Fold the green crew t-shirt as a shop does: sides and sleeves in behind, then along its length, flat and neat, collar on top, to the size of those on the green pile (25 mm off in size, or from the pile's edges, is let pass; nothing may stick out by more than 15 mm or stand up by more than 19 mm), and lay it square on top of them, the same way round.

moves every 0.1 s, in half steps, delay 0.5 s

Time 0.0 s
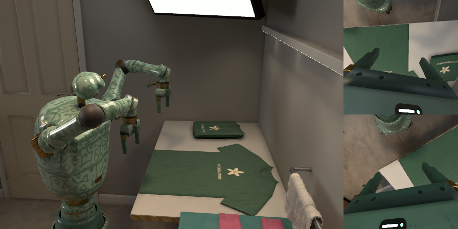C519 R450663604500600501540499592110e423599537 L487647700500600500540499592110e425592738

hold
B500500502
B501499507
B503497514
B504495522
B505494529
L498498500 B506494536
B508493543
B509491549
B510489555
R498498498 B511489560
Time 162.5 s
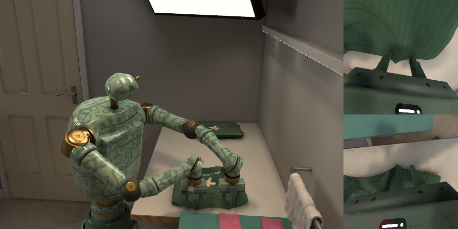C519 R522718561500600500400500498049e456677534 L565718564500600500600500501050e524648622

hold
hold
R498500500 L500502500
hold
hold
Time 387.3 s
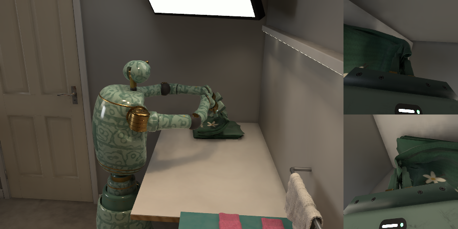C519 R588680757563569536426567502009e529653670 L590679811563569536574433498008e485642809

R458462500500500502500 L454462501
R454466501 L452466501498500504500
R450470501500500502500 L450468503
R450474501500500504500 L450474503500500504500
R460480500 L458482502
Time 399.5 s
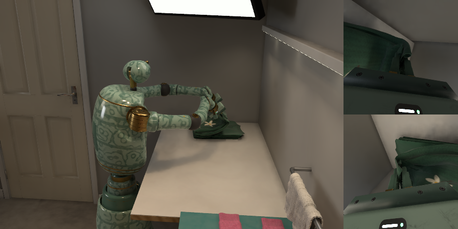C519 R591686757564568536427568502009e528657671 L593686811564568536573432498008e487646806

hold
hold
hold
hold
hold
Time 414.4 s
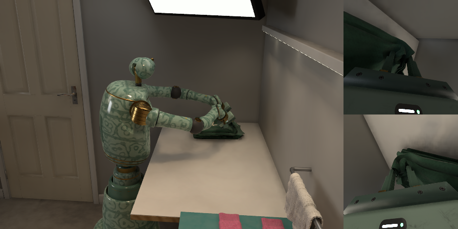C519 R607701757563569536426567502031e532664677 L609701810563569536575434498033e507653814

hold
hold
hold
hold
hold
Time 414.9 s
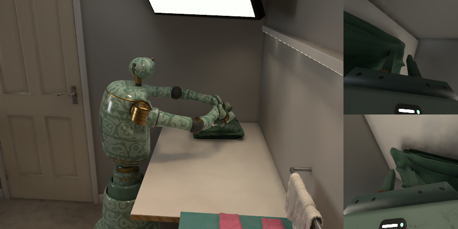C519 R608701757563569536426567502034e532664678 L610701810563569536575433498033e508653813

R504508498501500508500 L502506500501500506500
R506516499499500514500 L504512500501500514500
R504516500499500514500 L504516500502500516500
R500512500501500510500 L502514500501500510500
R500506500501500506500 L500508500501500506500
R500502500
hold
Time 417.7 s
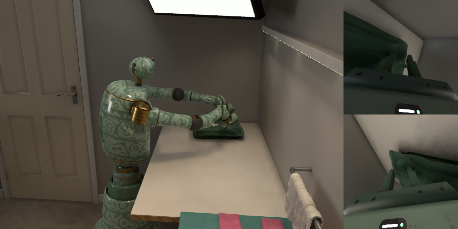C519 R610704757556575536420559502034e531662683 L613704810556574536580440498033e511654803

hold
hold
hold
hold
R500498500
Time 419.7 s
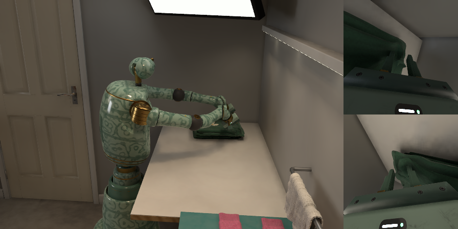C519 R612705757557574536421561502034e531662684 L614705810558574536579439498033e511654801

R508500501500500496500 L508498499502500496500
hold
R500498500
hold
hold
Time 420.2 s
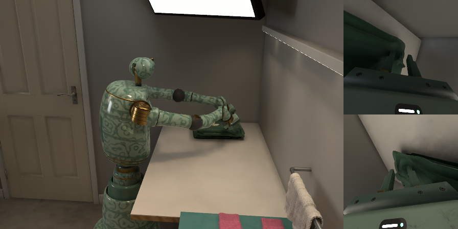C519 R613705757559572536422563502034e531662684 L615705810559572536578437498033e512655799

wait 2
R500482498 L498484498
R500466496 L496466498
R492456483 L492450499
R485456465 L488444499
R484456455 L488438497
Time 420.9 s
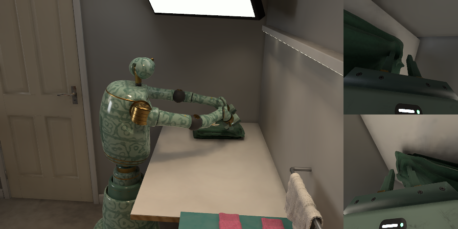C519 R614705757560571536423564502034e531662685 L616705810560571536577436498033e512655797

R481460452e511490433 L485440495e495466529
R475478450 L485446495
R469496447502498502500 L484454498498500502500
R466508445502498504500 L484460498498500504500
R466510443502498504500 L484458498500500504500
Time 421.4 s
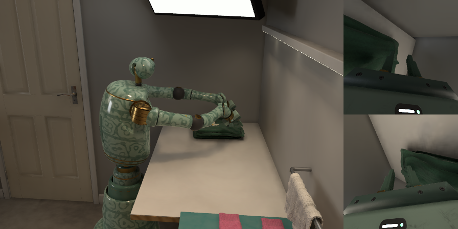C519 R613696752560571536423564502034e533660675 L615694810561571536577436498033e511649805

R466512445502498504500 L481460496500500504500
R466514445502498504500 L481462496
R467522447503498506500 L485466495500498504500
R467528451503498506500 L488474497
R469532453502496504500 L489478495500500504500
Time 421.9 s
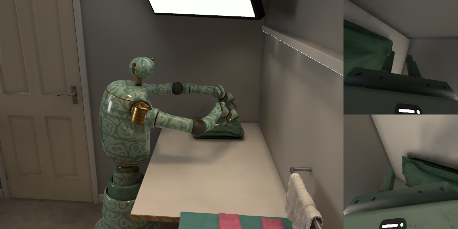C519 R606693740560571537423564502034e534662659 L611682809560572536577437498033e510644810

R469532455502496504500 L490482497500500504500
R474526462502498504500 L492484497500500504500
R481518474 L494488497
R491510487502500502500
hold
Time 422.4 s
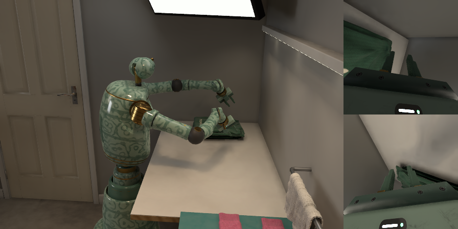C519 R597698724556572540420560502034e528667639 L607673808557574536579439498033e509639813

hold
hold
R490486505497500506503 L486498499501500506503
R483472514493502513508 L472498499501500512508
R476458522492504519500 L460498500500500516500
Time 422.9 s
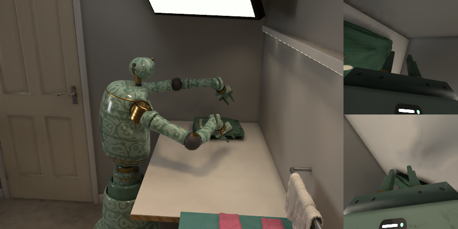C519 R592704717554573542419559502034e524669633 L606670807555575536581441498033e509637812

R471452527490506523505 L452498499500500520506
R471450527488506525500 L449498497500500522500
R469452527488506525505 L450500499500500522504
R467454533488506525500 L448504499500500524500e491486513
R466458540488504525503 L443508498500498524504
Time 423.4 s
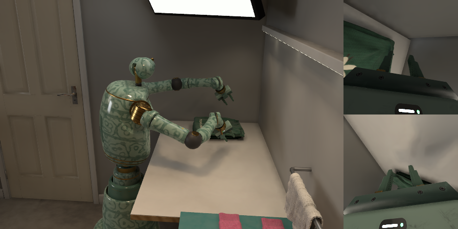C519 R590700719550577540416554502042e527664636 L602670807551578536584446498041e508637814

R464466546488504525500 L441510498500498524500
R463468552488504525504 L440514498501500526503
R463470556488502523500 L440514498501500526500
R463472554490502523500 L442514500501498526500
R468478543492502519500 L454512499502498522500
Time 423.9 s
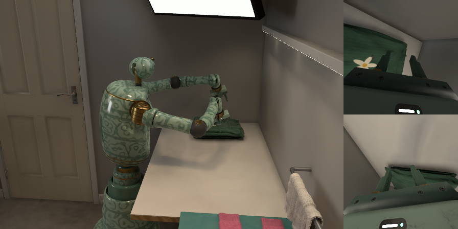C519 R582688727532590529406533502055e534651649 L589670806535586536593463497055e506634818

R477484530493502515500 L466508497502500516500
R489492515 L480504498
R496496504 L492500501500500504503
hold
hold
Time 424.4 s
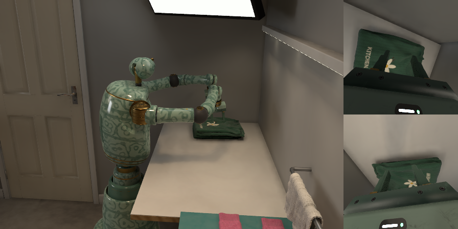C519 R572680741512597519401512502059e536641667 L574674806516592537599484497058e504632821

hold
R498500500
L498500498
hold
hold
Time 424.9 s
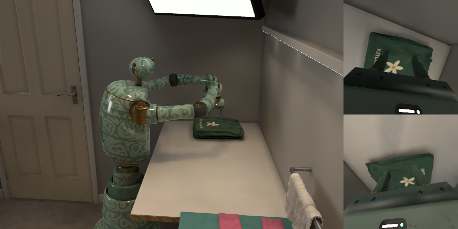C519 R571679744508598517400507503059e536639670 L571675805511592538599490497061e504632821

L500514504500500502500
L501530508500500504500
L503546512501500506500
L505554514501500506500
L505560514503500506500
L503558514503500506500
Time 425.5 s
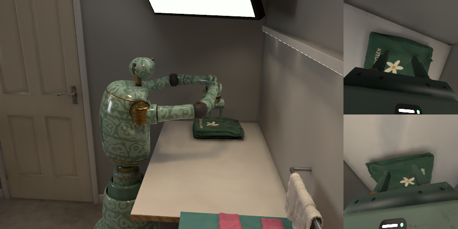C519 R570679744508598517400507503059e536639670 L571675805510592538599490497061e504632821

L503558512501500506500
L505560512501500506500
L505562510500500504500
L503558506500500502500
L500546504
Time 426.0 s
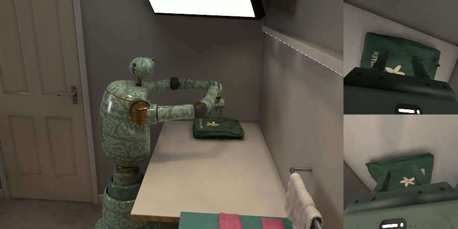C519 R571679744508598517400507503059e536639670 L572687808506592538600495497061e505639820

L500532500500500500497
L500518498
L498506500
hold
hold
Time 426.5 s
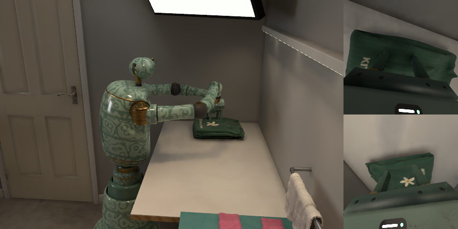C519 R571679744508598517400507503059e536639670 L573705811501592539600500498061e506650817

hold
L500500500500500500503
hold
hold
L498500500500500500497
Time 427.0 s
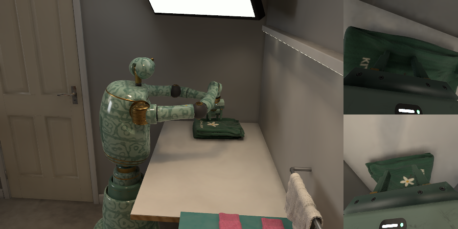C519 R570679744508598517400507503059e536639670 L573708811501592539600500498058e506651816

hold
hold
L500504500
L500508500
hold
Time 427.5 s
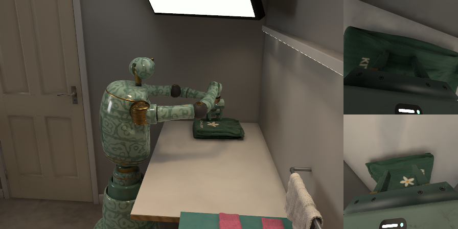C519 R570679744508598517400507503059e536639670 L574708811501592539600500498061e506651816

L498502498500500500503
hold
L500500500500500500497
hold
hold
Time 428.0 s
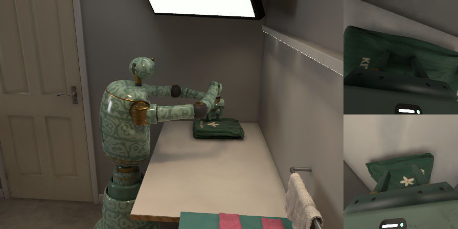C519 R570679744508598517400507503059e536639670 L574709812501592539600500498058e506651816

hold
hold
hold
L498484500
L498468500500500498503
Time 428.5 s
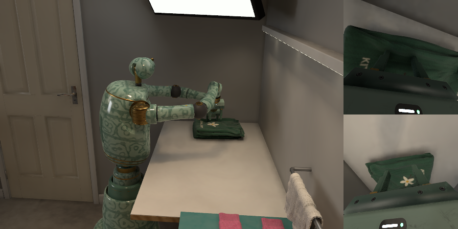C519 R570679744508598517400507503059e536639670 L574709811500592539600500498059e507652816

L498450498
L498440498
L496434496500500498500
L494438497502500496500
L494450497502500496500
L494464497
L496480498
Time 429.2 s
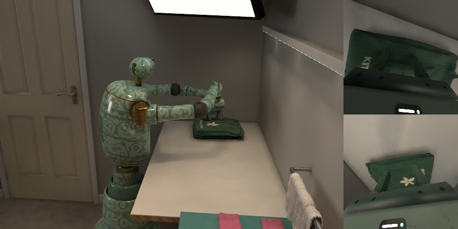C519 R570679744508598517400507503059e536639670 L573700811501592539600499498062e506647818

L498492500500500500500
hold
hold
R500518496500500502500
R503538494500500504500
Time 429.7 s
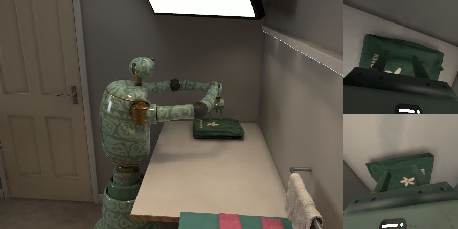C519 R570679744508598517400507503059e536639670 L572689810504592539600497497062e505640820

R505558489501500506500
R507568489501500506500
R505574489499500506500
R505574491501500506500
R504574496500500504500
R502572498500500502500
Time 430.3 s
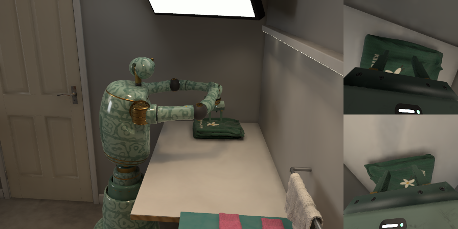C519 R571684743506598517400505503059e536644670 L572689810504592539600497497062e505640820

R500558504
R499540506
R499520506
hold
hold
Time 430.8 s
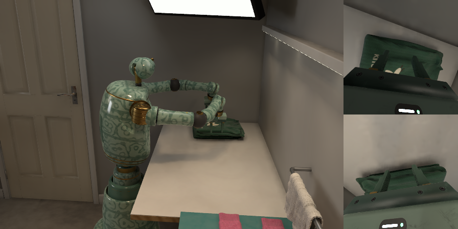C519 R573704741500598517400500503059e535656670 L572689810504592539600497497062e505640820

hold
hold
hold
hold
R500496500
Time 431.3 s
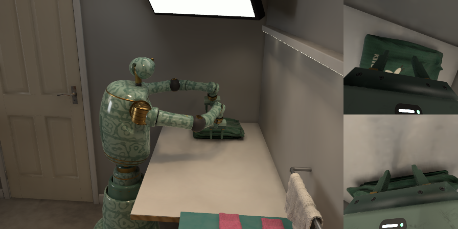C519 R573712742500598517400500503059e534659671 L572689810504592539600497497062e505640820

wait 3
R498498504
R499496508
R501494512
R502492516
R500494518
R500496518
R500498518
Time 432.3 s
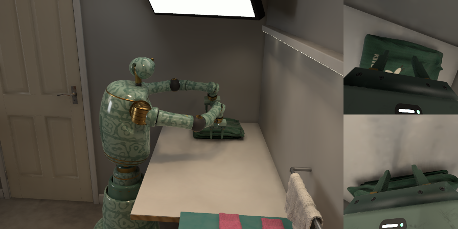C519 R573711743500598517400500503059e534659672 L572689810504592539600497497062e505640820

R500500518
R498500520
R498498518
R499498514
R499498510
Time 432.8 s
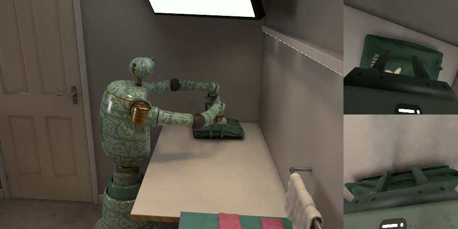C519 R573710747500598517400500502059e534657678 L572689810504592539600497497062e505640820

R499498506
hold
R500500500
hold
hold
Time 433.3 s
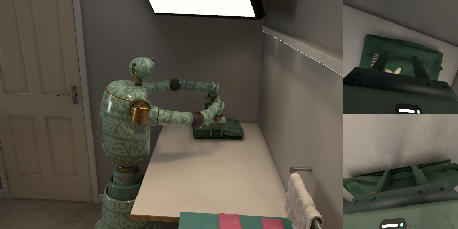C519 R574710751500598517400500503059e533657682 L572689810504592539600497497062e505640820

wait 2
R498498484
R499498468500500500497
R504496457500500496500
R512496459501500492490
R525494467502500484488
R536492480504500476485
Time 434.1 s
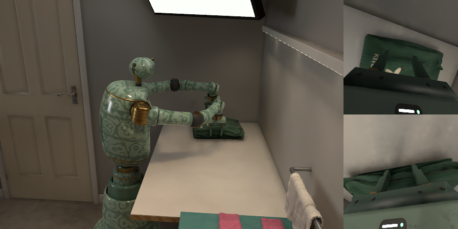C519 R574710752500598517400500503059e532657683 L572689810504592539600497497062e505640820

R541490488503500472500e503494474
R543490490503498470488
R548494493501498470500
R550500497501500470489
R551502503499500470500
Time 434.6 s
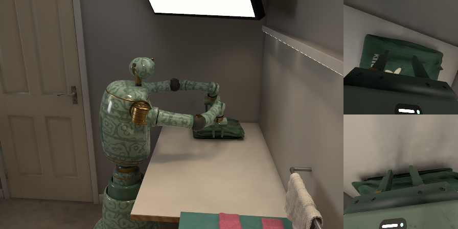C519 R578709743509598518400509503032e534658670 L572689810504592539600497497062e505640820

R551502503499500472494
R543502504500500476500
R530500503500500482500
R516500502501500490500
hold
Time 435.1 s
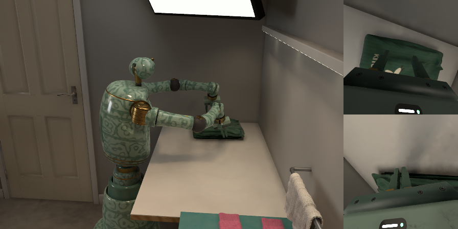C519 R590708741535591520407535502005e534659668 L572689810504592539600497497062e505640820

hold
hold
hold
hold
R498500498
